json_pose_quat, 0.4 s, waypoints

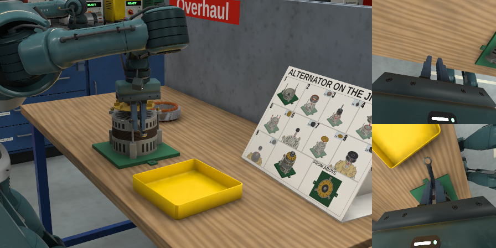R 349 -121 135, 0 0 -100, -99 15 0, 9. L 331 388 198, 0 0 -100, 7 -100 0, 14. Base. Camera -105 -1289 547, 43 85 -31, 89 -45 1
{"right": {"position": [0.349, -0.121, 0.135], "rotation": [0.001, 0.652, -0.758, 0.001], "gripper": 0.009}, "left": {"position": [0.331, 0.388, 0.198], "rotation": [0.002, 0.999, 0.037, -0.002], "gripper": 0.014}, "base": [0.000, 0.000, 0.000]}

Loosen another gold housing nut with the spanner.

{"right": {"position": [0.349, -0.136, 0.138], "rotation": [0.000, 0.648, -0.762, 0.001], "gripper": 0.000}, "left": {"position": [0.331, 0.387, 0.198], "rotation": [0.002, 0.999, 0.036, -0.002]}, "base": [-0.001, 0.000, 0.000]}
